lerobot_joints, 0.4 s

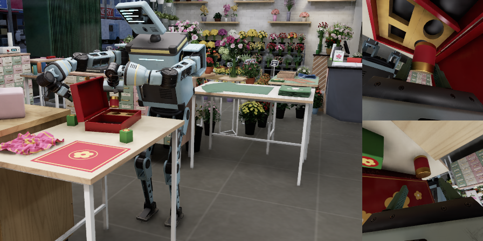R joints 112 28 -115 36 138 -115 37, 525 -310 116, -65 36 -67, -49 -87 1, 79. L joints 99 -1 -77 73 103 -92 101, 405 -118 124, -45 -26 -85, 45 -89 3, 52. Torso joints 442. Base. Camera 2166 991 525, -90 -35 -25, -37 93 2
{"right_j1.pos": 112.0, "right_j2.pos": 28.0, "right_j3.pos": -115.1, "right_j4.pos": 35.8, "right_j5.pos": 138.4, "right_j6.pos": -115.1, "right_j7.pos": 37.4, "right_grip.pos": 72, "left_j1.pos": 98.6, "left_j2.pos": -1.2, "left_j3.pos": -76.7, "left_j4.pos": 73.4, "left_j5.pos": 103.4, "left_j6.pos": -91.7, "left_j7.pos": 100.9, "left_grip.pos": 47, "t1.pos": 442.3, "forward.pos": 0.0, "left.pos": 0.0, "turn_left.pos": 0.0}

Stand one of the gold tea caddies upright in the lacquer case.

{"right_j1.pos": 112.0, "right_j2.pos": 28.0, "right_j3.pos": -115.1, "right_j4.pos": 35.9, "right_j5.pos": 138.4, "right_j6.pos": -115.1, "right_j7.pos": 37.4, "right_grip.pos": 72, "left_j1.pos": 91.8, "left_j2.pos": -2.3, "left_j3.pos": -73.6, "left_j4.pos": 68.6, "left_j5.pos": 110.2, "left_j6.pos": -92.4, "left_j7.pos": 98.5, "left_grip.pos": 43, "t1.pos": 442.4, "forward.pos": 0.0, "left.pos": 0.0, "turn_left.pos": 0.0}
